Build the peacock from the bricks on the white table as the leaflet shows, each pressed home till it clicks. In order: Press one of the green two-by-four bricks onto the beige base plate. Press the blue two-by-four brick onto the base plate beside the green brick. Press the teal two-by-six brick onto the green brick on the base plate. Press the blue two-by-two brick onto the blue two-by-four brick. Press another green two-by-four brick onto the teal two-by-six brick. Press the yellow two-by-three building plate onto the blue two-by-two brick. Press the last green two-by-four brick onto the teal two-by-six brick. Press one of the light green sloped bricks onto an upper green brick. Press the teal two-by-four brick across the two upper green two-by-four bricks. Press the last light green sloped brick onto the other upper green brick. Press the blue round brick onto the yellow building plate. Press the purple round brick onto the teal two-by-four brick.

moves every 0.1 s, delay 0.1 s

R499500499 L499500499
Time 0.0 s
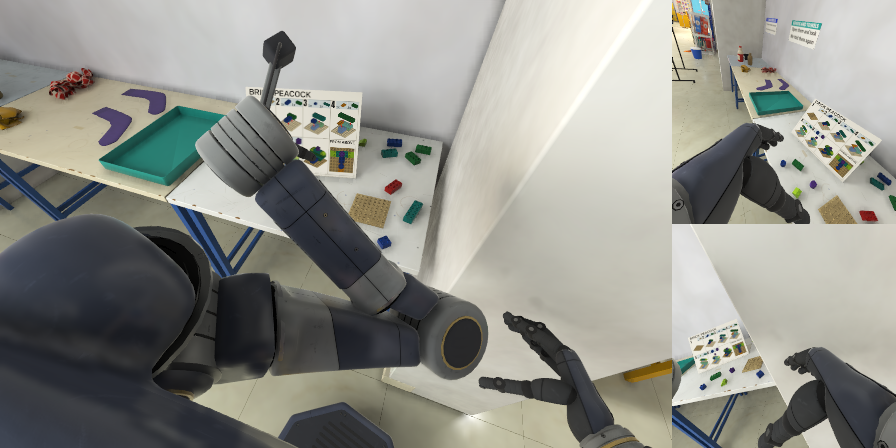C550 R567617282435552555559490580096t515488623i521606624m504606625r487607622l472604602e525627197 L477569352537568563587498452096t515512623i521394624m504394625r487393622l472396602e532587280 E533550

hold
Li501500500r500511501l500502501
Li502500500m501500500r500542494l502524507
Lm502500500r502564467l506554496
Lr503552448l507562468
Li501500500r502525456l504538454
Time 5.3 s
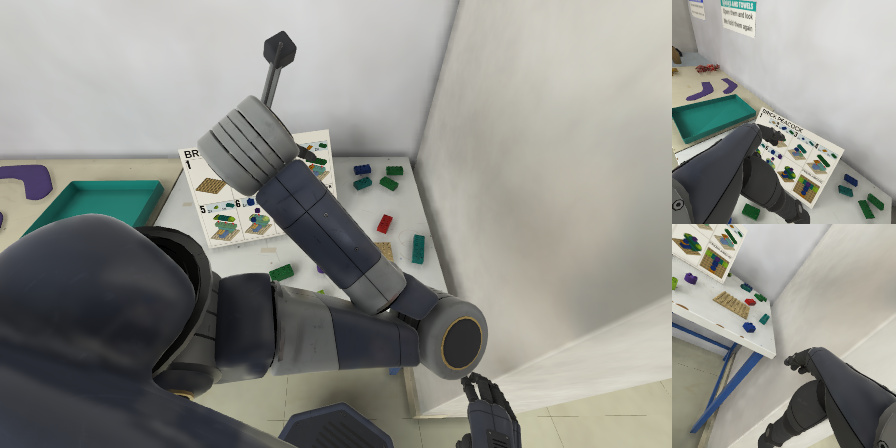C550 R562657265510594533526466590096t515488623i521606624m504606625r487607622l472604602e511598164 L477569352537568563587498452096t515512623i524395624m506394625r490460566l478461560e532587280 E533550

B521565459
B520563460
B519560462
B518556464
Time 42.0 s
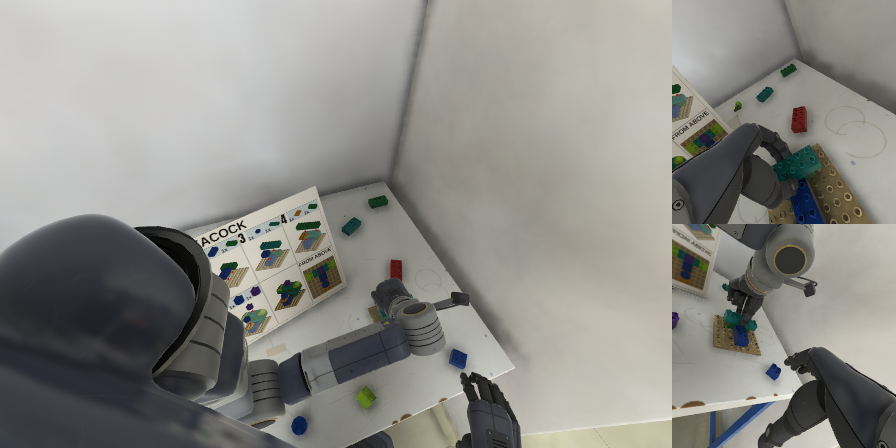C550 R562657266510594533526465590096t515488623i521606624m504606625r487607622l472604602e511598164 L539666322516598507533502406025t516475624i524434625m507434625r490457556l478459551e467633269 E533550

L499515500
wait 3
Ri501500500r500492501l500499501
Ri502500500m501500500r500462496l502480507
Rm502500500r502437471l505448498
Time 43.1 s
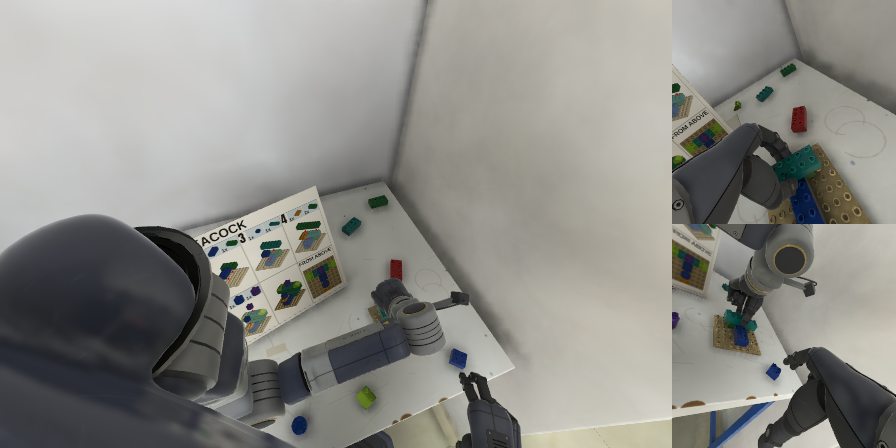C550 R562657266510594533526465590096t515488623i524605624m506606625r489540576l479538579e511598164 L539666323517598507533501406025t516474623i524434625m507434625r490457556l478459551e467633269 E533550

hold
R503499505t500508501i500489501m500492500r500500498l501500498 L499512500t501485496i499507498m499508497
R508496512501501502500t500512501i500485501m500488500r500500499 L499507500t500499500i500501500m500501500
R515489519502501505500t500512501i500487500m500488500 L499503500t500502500i500499500m500499500
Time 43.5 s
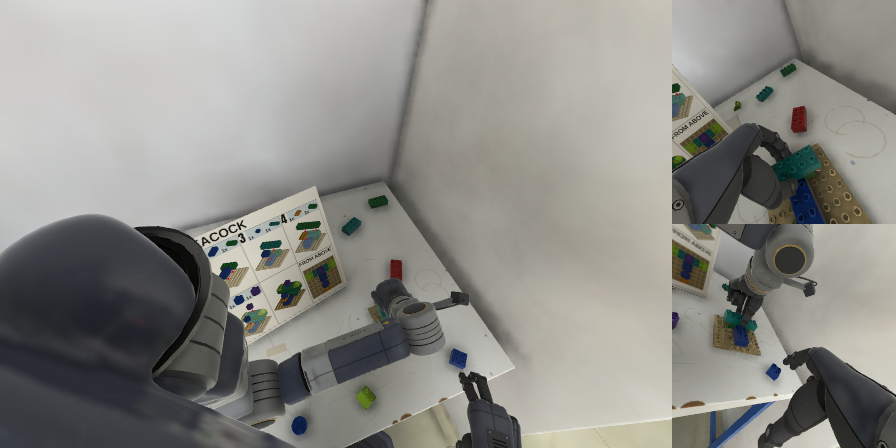C550 R562657266510594533526465590096t515489623i524603625m506605625r490540567l479538561e511598165 L539666322516598507533501406026t516474623i524433625m507434625r490457556l478459551e467633269 E533550

R523479524502501508500t500512500i500489500m500488500 L499500500t500503500i500498500m500498500
R527472528501502511500t500513500i500488500m500488500 L500494500t500503500i500496500m500497500
R526470531498502514500t500513500i500488500m500488500 L500486500t499506500i500493500m500492500r500501502l500501501
R519477532493502516500t500511500i500495500m500489500 L498478506501500499500t499507500i500493500m500492500r500500503l500500503
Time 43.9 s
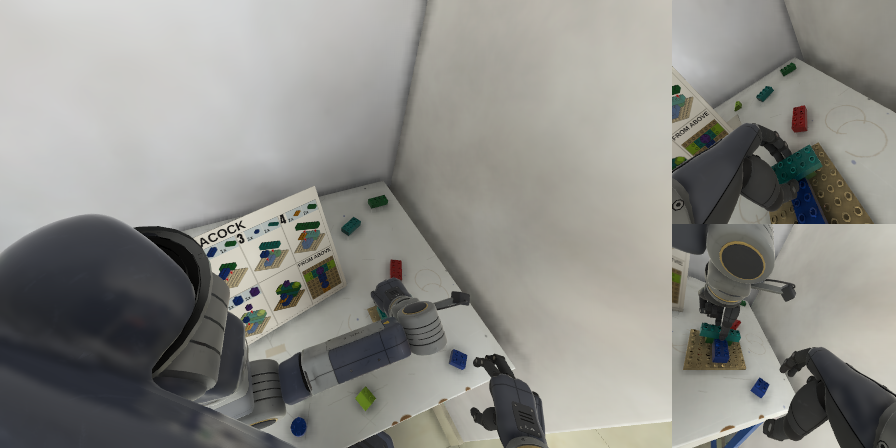C550 R571649276500594535532467589066t515506624i524585626m506588625r490540566l479539560e512612179 L539665322515599506533501406032t516478623i524431625m507431625r490457556l478459551e467633268 E533550

R508491535490503517500t500504500i500497500m500495500 L495472518503500497500t499505500r500501504l500501503
R499507533489503515500t500503500m500496500 L492471532505500494500t500502500i500497500r500503504l501502506
R496520523489502512500t500501500i500498500m500499500 L488476545506500493500t500500501r500502506l500501503
R496528513491502509500t500507499i500495499m500495499r500500498l500501498 L486481552506500494500t500500501l500500503
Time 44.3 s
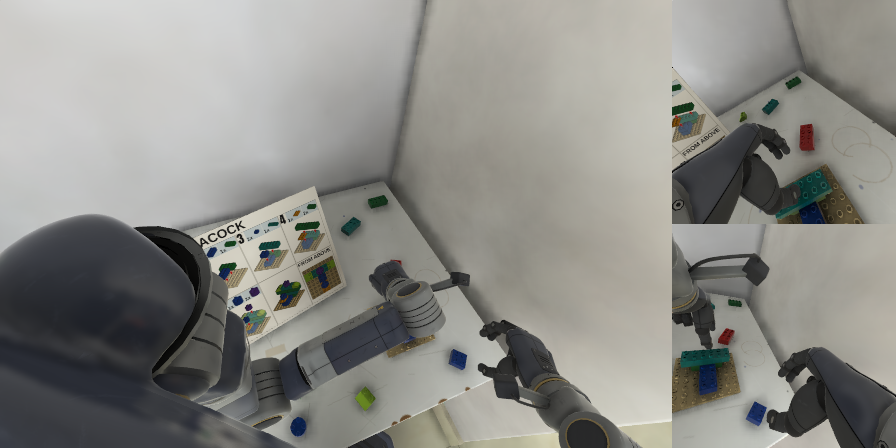C550 R575645290478595523541488590048t515515624i524578625m506579625r490540566l479539560e533630198 L537654330520597510533503406045t515484624i524424625m507423625r490459560l478460555e468633268 E533550

R497530505495501505500t500502500i500498500m500499500r500501500l500500499 L486483555505500495500l500500502e515498502
R498527501498500502500t500499500i500501500 L487485556503500495500r500500502
R499523499t500497500r500500501l500500501 L487487556
R500518499 L487488557500499498500l501500501
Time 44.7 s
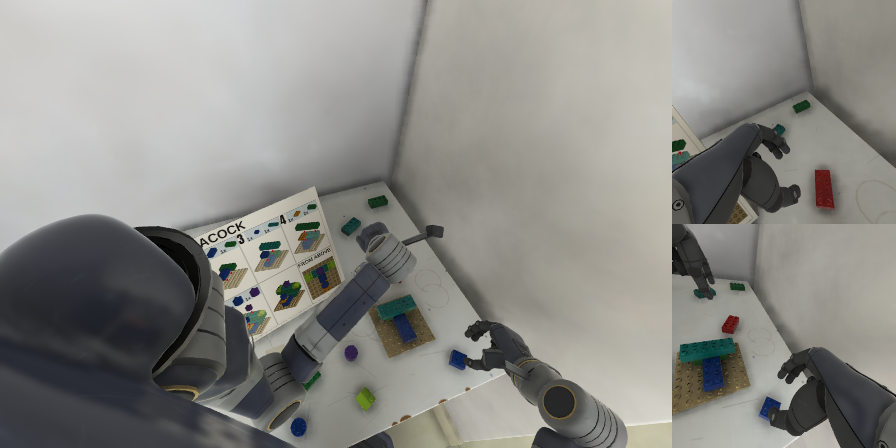C550 R573657294470594514543500590043t515518624i524576625m506576625r490541566l479539559e538631200 L532646354528595516533506406046t515484624i524423625m507423625r490460565l478461558e475632270 E533550

R500512500 L488488558498499499500l501500501
R499507500 L488488555497500501500
R499503499 L489489548497500502500
L492490538497500501500
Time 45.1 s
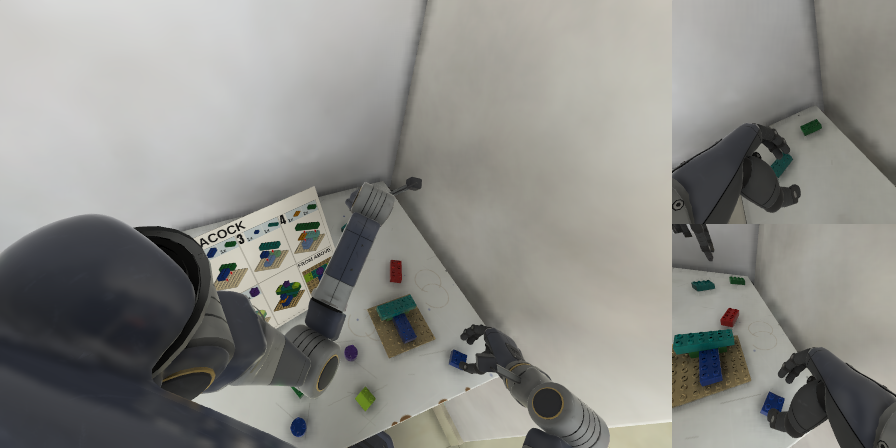C550 R573663294470594514543500590046t515516624i524577625m506577625r490540566l479539560e536631199 L526641379528595513534503406046t515484624i524423625m507423625r490460566l479461559e490627283 E533550

L495492527
L496495515499499501500
L498497505500499501500
L500499500
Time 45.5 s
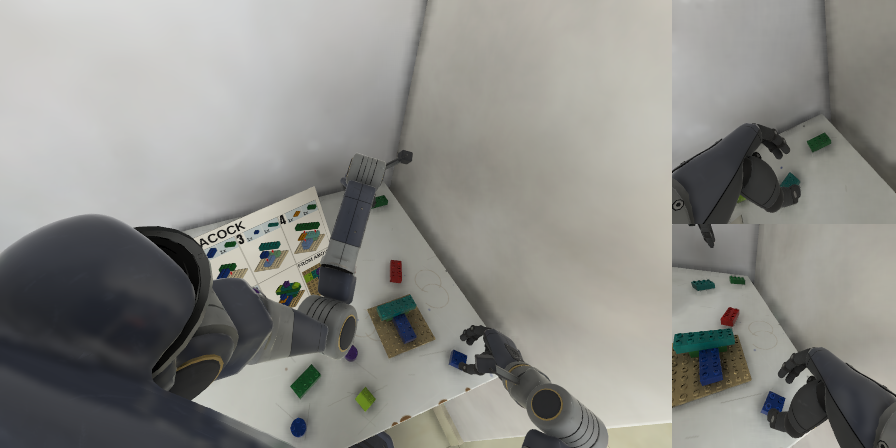C551 R573663293470594514543500590046t515516624i524577625m506577625r490540566l479539560e536631199 L523638392527596510534500406046t515484624i524423625m507423625r490460566l479461559e496621293 E533550

hold
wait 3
L500500499
hold
hold
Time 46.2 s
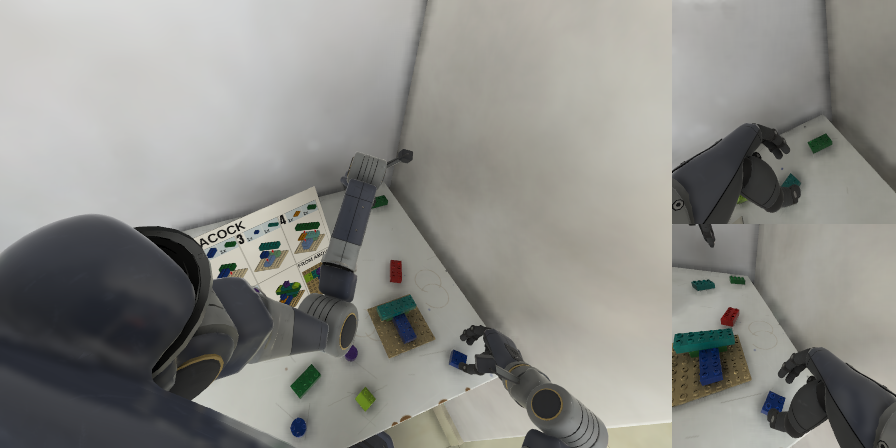C551 R573663293470594514543500590046t515516624i524577625m506577625r490540566l479539560e536631199 L523638392526596510534501406046t515484624i524423625m507423625r490460566l479461559e496621293 E533550

R498506497500501500500
R497512494t500501500m500499500
R498514495t500505500i500498500m500497499r500500499l500500499
R499515497t500503500i500497500m500497500r500500499l501500500
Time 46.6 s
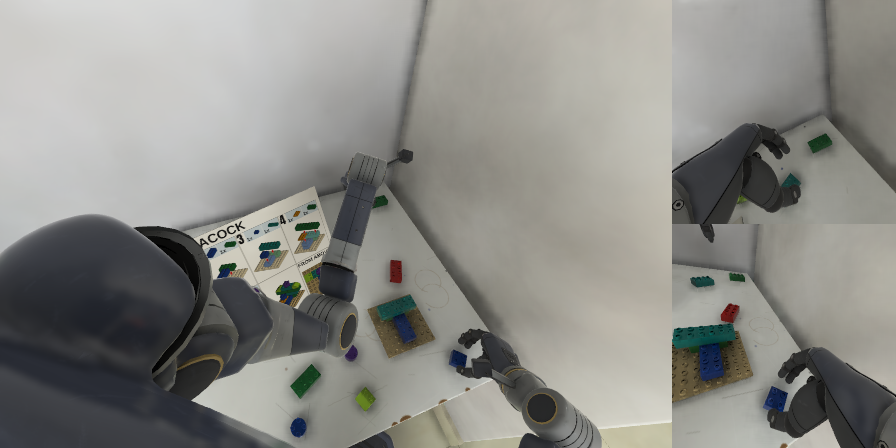C551 R573667292470594514544500590045t515517624i524577625m506576625r490540566l479539560e534630198 L523638392526596510534501406046t515484624i524423625m507423625r490460566l479461559e496621293 E533550

R499513498t500504500i500495500m500495500r499500500
R499509499t500504500i500495500r500500501
R499505500i500495500m500495500
Rt500503500i500495500m500495500
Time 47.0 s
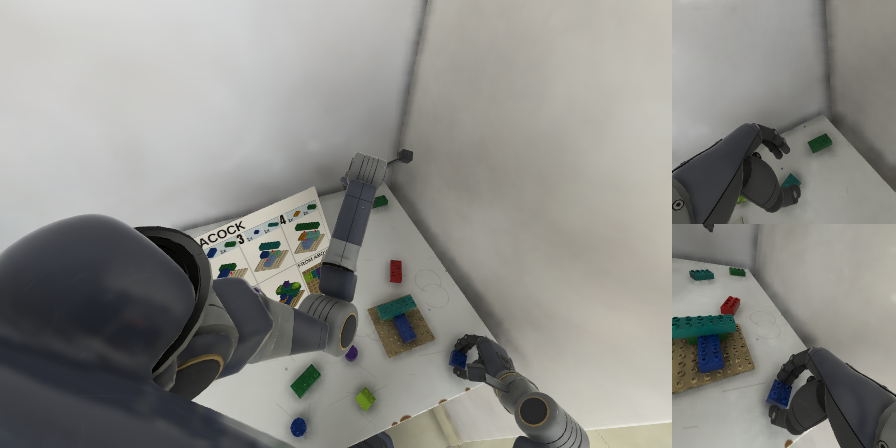C551 R572672292470594514544500590035t515522624i524572625m506571625r490540566l479539560e533630197 L523638392526596510534501406046t515484624i524423625m507423625r490460566l479461559e496621293 E533550

R500500499t500503500i500495500m500495500
Rt500503500i500495500m500495500
Rt500499500i500495500m501500500
Rt500506499i499498499m500497499r500500499
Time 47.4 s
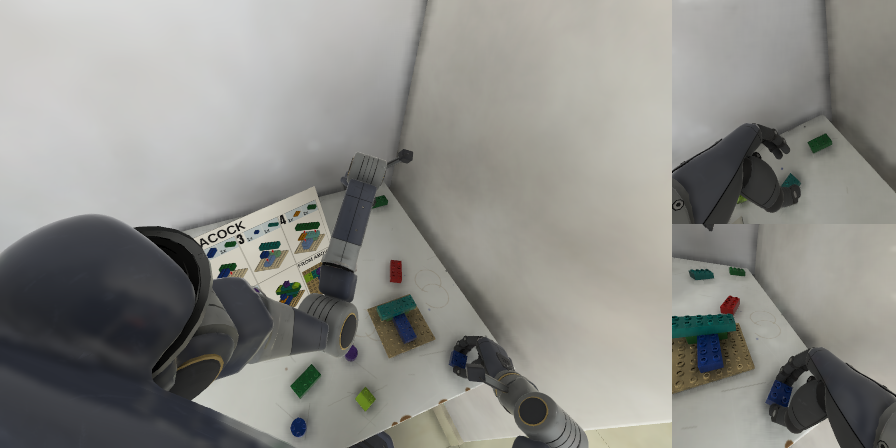C550 R573672292470594514544500590029t515523624i524567626m506567626r490540566l479539560e533630197 L523638392526596510534501406046t515484624i524423625m507423625r490460566l479461559e496621293 E533550

Rt501517496i499494498m500493497r500500497l500500498
Rt502527492i498490496m499488495l500500497
Rt502526492i498488496r500500497
Rt502526492i498487496m499487495r500500497l501500497
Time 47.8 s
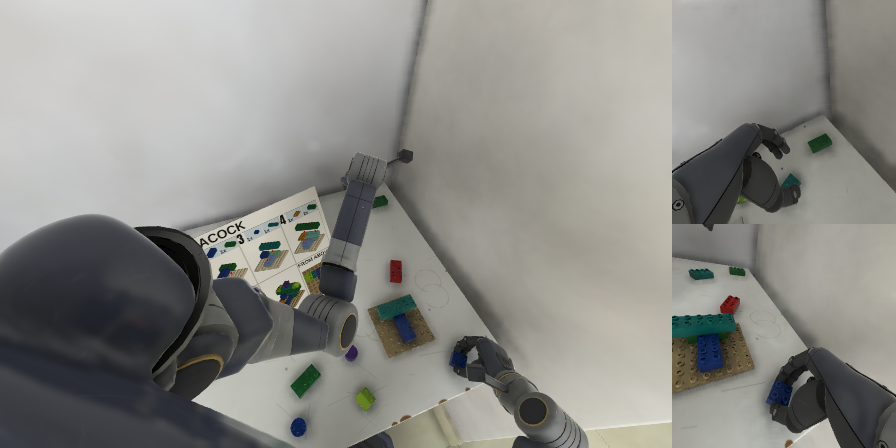C551 R573672292470594514544500590026t515525624i523566625m506566625r490540564l479539557e533630197 L523638392526596510534501406046t515484624i524423625m507423625r490460566l479461559e496621293 E533550

R499498499r500500497
R499491499500501500500m500487495r500500497l501501498
R498483500500502500500r500500497l500500498
R490476504500508500500
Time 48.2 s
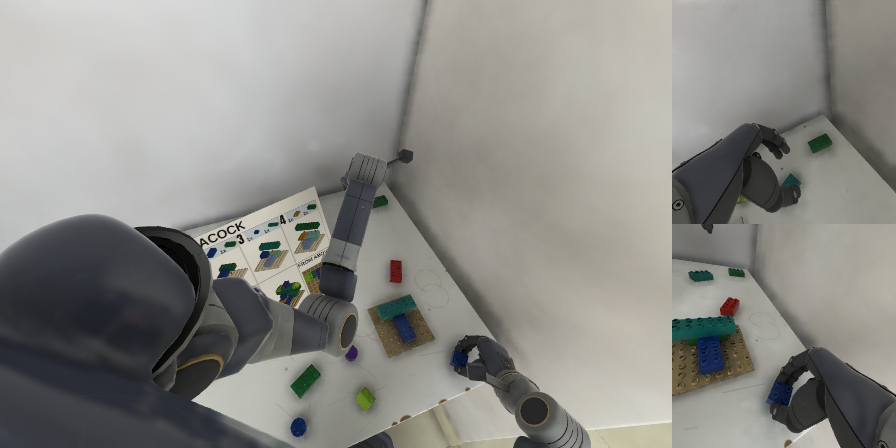C551 R572670292470594515545500589026t515525624i523566625m506566625r490540560l479540555e533630197 L523638392526596510534501406046t515484624i524423625m507423625r490460566l479461559e496621293 E533550

R481473508500516500500r500501497l500500498
R474476511500522500500e491496493
R469481514501524501500
R469486515501524500500r499501499l500501499
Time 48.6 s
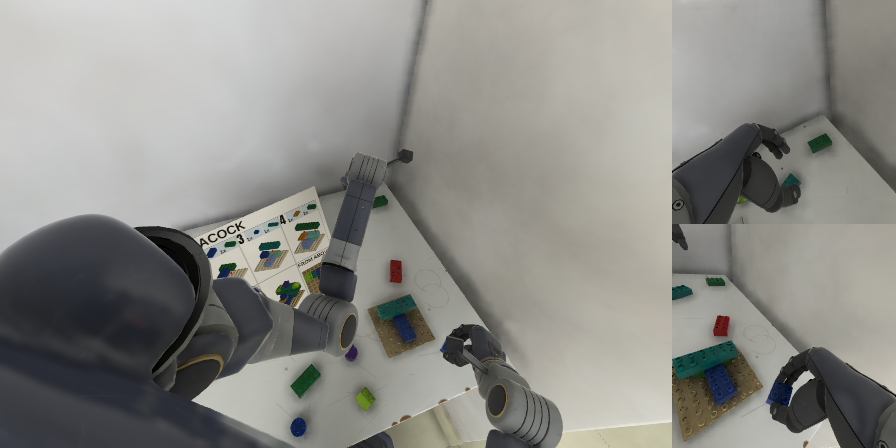C550 R564659296474594521566501575026t515525624i523566625m506566625r490541557l479540553e531628195 L523638392526596510534501406046t515484624i524423625m507423625r490460566l479461559e496621293 E533550

R470490514501522500500
R473494514501520500500
R476498512501518501500r500501499l500501499
R480503509501515501500e528509522
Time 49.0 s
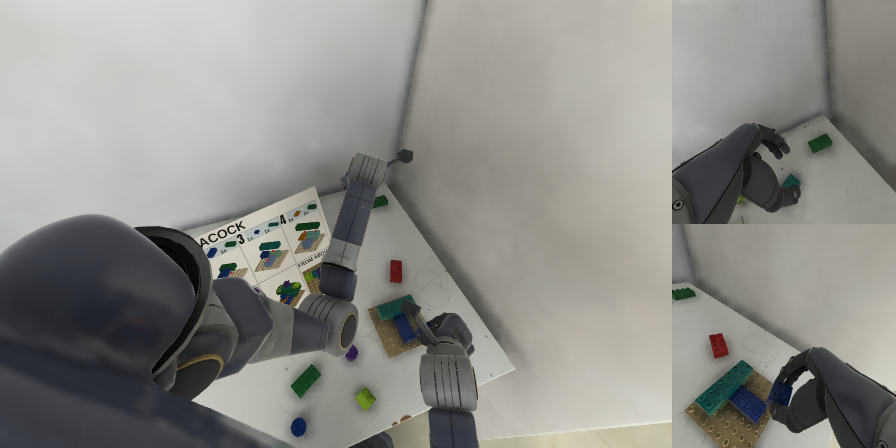C550 R551656303483594530586500551026t515525624i523566625m506566625r490541557l478541552e534630197 L524638392526596510534501406046t515484624i524423625m507423625r490460566l479461559e497621293 E533550

R483508507500511500500e514505518
R489512504500507500500
R494514501501504500500
R497512499
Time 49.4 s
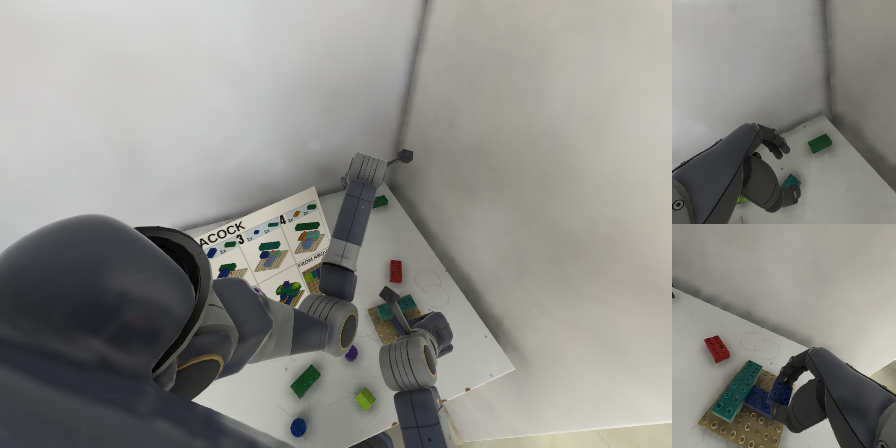C551 R546660306488594532593500537026t515525624i523566625m506566625r490542556l478542551e540632204 L523638392526596510534501406046t515484624i524423625m507423625r490460566l479461559e496621293 E533550

R499509499500500501500
hold
R500501499
hold
